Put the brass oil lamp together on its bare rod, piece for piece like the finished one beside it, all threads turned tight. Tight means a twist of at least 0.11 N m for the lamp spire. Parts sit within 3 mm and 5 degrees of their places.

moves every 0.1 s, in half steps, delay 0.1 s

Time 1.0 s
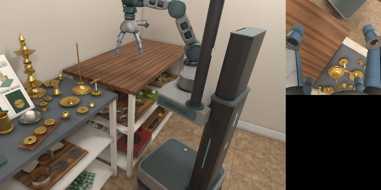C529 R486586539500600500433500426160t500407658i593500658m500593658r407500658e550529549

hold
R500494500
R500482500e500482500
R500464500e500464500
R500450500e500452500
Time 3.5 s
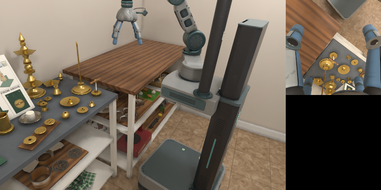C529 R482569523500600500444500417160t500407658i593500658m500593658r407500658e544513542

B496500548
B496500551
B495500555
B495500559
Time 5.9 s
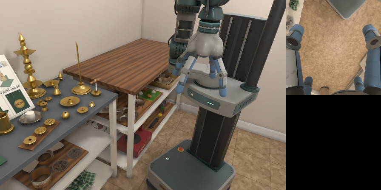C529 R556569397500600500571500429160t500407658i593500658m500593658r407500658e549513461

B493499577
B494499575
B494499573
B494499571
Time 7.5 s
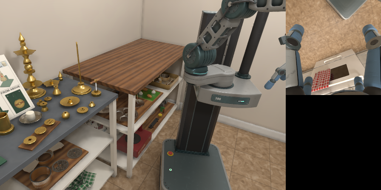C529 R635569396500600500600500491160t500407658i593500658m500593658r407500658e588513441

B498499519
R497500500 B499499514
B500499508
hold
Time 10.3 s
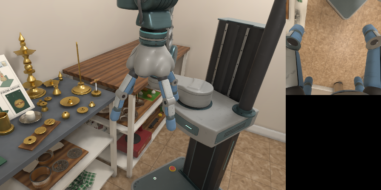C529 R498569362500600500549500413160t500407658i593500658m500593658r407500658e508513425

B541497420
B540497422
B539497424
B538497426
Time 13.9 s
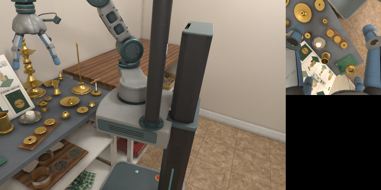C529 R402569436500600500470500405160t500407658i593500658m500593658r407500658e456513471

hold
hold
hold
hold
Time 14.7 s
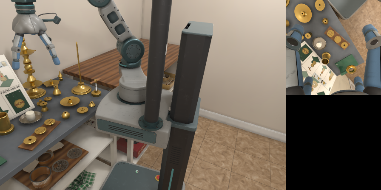C529 R402569436500600500469500405160t500407658i593500658m500593658r407500658e458513472

Re527500496
Re526500493
Re523500492
hold
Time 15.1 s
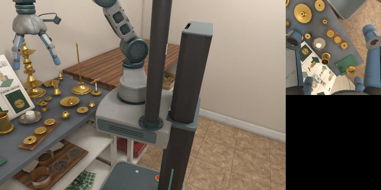C529 R402569436501600500469500405160t500407658i593500658m500593658r407500658e463512471

Re517502490
Re515494491
Re506482500
Re499476508
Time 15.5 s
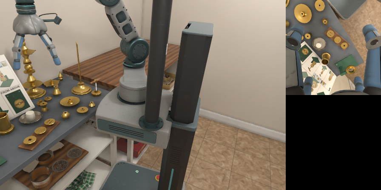C529 R402569436500600500469500405160t500407658i593500658m500593658r407500658e466510470

Re496472509
Re497474507
hold
Re499490502
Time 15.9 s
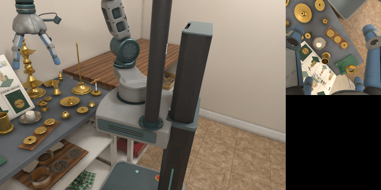C529 R402569436500600500469500405160t500407658i593500658m500593658r407500658e465505471

hold
hold
hold
hold
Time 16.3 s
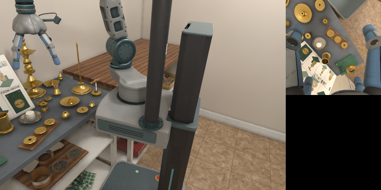C529 R402569436500600500469500405160t500407658i593500658m500593658r407500658e465505472

Ri503500499r497500499
Ri512500494r488500494
Ri519500490r481500490
Ri520500488r480500488
Ri518500488r482500488
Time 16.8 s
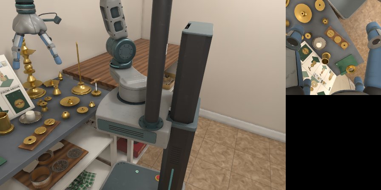C529 R402569436500600500469500405160t500407658i607500651m500593658r393500651e465505472

Ri514500489r486500489
hold
hold
Rt500502500m500499499
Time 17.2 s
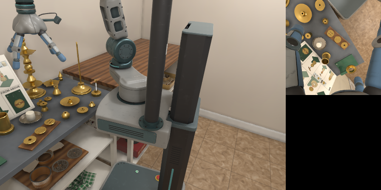C529 R402569436500600500469500405160t500407658i623500639m500593658r377500639e465505472

Rt500508501m500498500
Rt500524506m500482506
Rt500526505m500482505
Rt500523502m500482504
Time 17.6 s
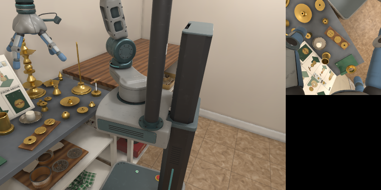C529 R402569436500600500469500405142t500423662i624500639m500584660r376500639e465505472

Rt500515499m500482503
Rt500512498m500482502
Rt500512497m500482501
Rt500512496m500482500
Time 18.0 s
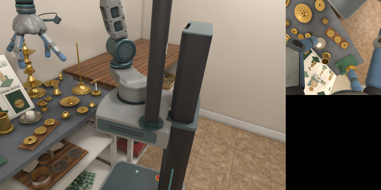C529 R402569436500600500469500405098t500445661i624500639m500562664r376500638e465505472

Rm500482499
Rm500482498
Rm500484497
Rm500487497
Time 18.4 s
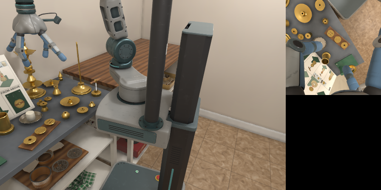C529 R402569436500600500469500405067t500455658i624500639m500541663r376500638e465505472

R500504504m500490497
R497508512m500493497
R491510527500502500500m500494497
R483510543500506500500
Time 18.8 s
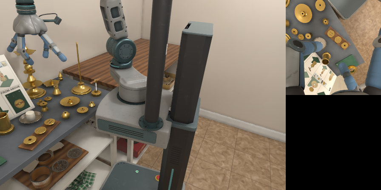C529 R402570438500600500469500405055t500455658i624500638m500529659r376500638e465505472

R474514565500522500500
R469518582501538498500
R471522581500554496500
R478526571500562494500
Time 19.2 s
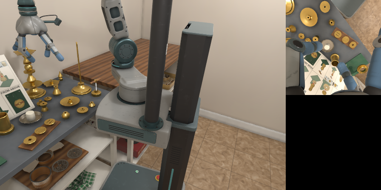C529 R396573452501600500451501413053t500455658i624500638m500527658r376500638e463506475

R484530560502566490500
R490532552503566488500
R494534547503564488500
R498538547503564488500
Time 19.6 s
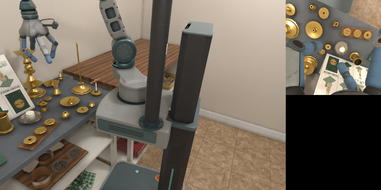C529 R393580465509600498416506446053t500455658i624500638m500527658r376500638e457507478

R502540544503566488500
R505544541505566489500
R508546538507566494500
R512546535508566497500
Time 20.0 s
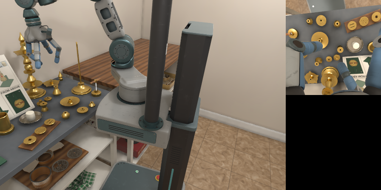C529 R394589474516599495401515492053t500455658i624500638m500527658r376500638e454509481

R512546533509566499500
R513548531509564504500
R517550528510564508500
R519548527511564511500
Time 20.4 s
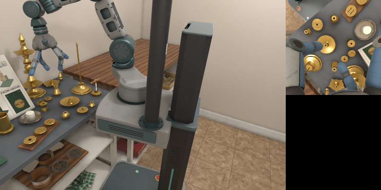C529 R396600481512599494409513540053t500455658i624500638m500527658r376500638e456508483

R520548525509564510500
R521550523508564512500
R521552523506566511500
R523556522504566510500
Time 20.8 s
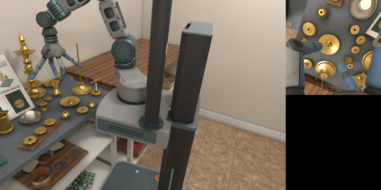C529 R401611486502600497438503579053t500455658i624500638m500527658r376500638e460507484

R525568523503562508500
R526576526502554505500e488516514
R521576522499538502500
R517568516499522502500
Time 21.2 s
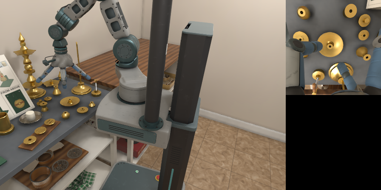C529 R405626492497600500477500597053t500455658i624500638m500527658r376500638e457510487

R508552507
R504536502
R502518501
hold
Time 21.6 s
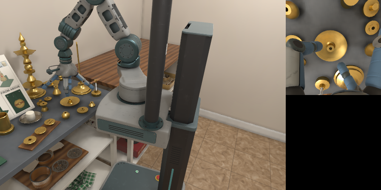C529 R407636493497600500483500599053t500455658i624500638m500527658r376500638e453513488

hold
hold
R501520498t500505500m500494500
R501542498
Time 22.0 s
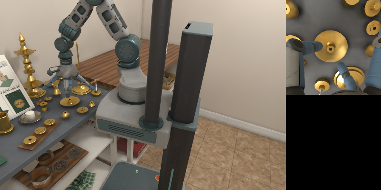C529 R407637493496600500483500599050t500456658i624500638m500525658r376500638e452514488

R500548500t500505500m500494500
R500542500t500505500m500494500
R502532501t500505500m500494500
R500522500t500505500m500494500
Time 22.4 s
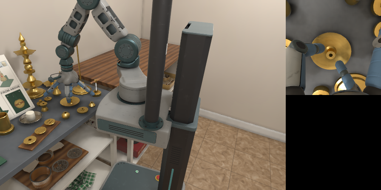C529 R407647493497600500483500599036t500463658i624500638m500518658r376500638e445519489

R500512500t500505500m500494500
R500506500t500505500m500494500
Rt500505500m500494500
Rt500505500m500494500
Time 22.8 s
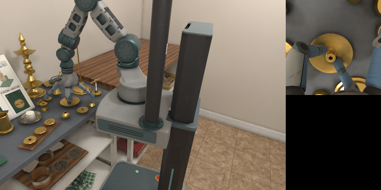C529 R407648493496600500483500599022t500469658i624500638m500511658r376500638e444520489

Rt500505500m500495499
Rt500505500m500499499
Rt500503498m500493496
Rt500509496i497500502m500484491r503500502
Rt500514493i494500505m500475484r506500505
Rt500515493i493500506m500475483r507500506
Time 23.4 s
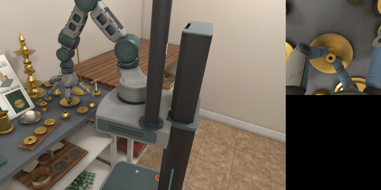C529 R407648493496600500483500599016t500473657i622500640m500508658r378500640e444520489

Ri493500505m500476484r507500505
Ri493500505r507500505
Ri493500505r507500505
Ri493500505r507500505
